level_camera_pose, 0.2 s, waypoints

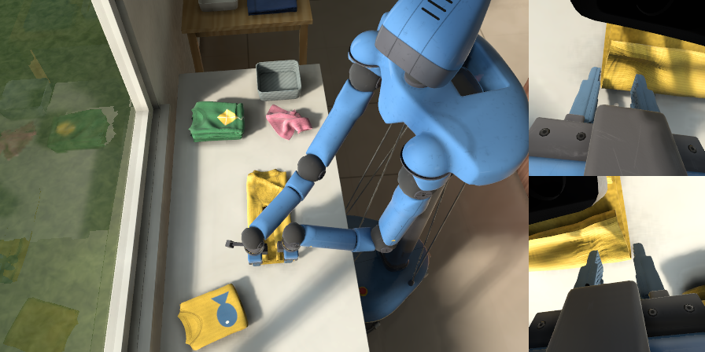R -108 1635 747, -1 99 14, 5 14 -99, 40. L 11 1636 758, -9 99 13, -5 -14 99, 40. Base. Camera 1676, -4 83 56, 100 5 0
R473909437499599514505514401040 L503909439491599513495486599040 B500500500

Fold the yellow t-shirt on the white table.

R473912437499599514505514401040 L503912440
